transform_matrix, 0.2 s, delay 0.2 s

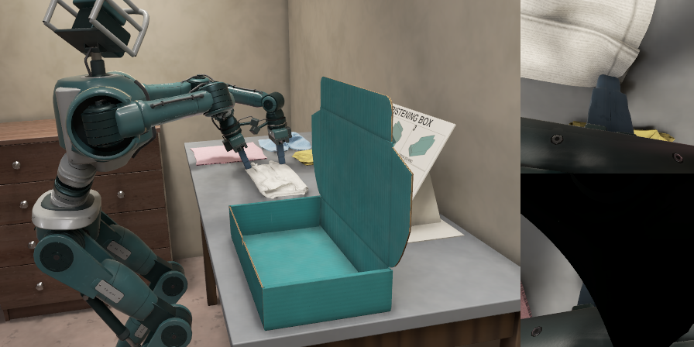R 462 174 16, 35 0 -94, 1 -100 0, 3. L 585 176 21, 11 1 -99, -1 100 1, 0. Base. Camera 187 -1486 497, 18 94 -29, 98 -20 -4
right matrix: 0.936 0.005 0.352 0.462 0.006 -1.000 -0.001 0.174 0.352 0.003 -0.936 0.016; gripper: 0.003
left matrix: -0.994 -0.011 0.113 0.585 -0.011 1.000 0.007 0.176 -0.113 0.005 -0.994 0.021; gripper: 0.000
base: 0.000 0.000 0.000

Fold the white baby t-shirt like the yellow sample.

right matrix: 0.937 0.006 0.349 0.462 0.006 -1.000 -0.001 0.174 0.349 0.003 -0.937 0.012; gripper: 0.005
left matrix: -0.998 -0.012 0.064 0.581 -0.012 1.000 0.004 0.170 -0.064 0.003 -0.998 0.028; gripper: 0.004
